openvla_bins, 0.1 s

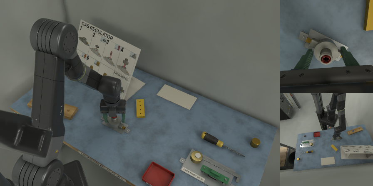R -119 126 1204, 0 69 73, 100 1 -1, 71. Base. Camera 1010, 0 -68 -73

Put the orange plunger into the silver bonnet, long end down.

128 122 122 128 122 122 72 128 128 128
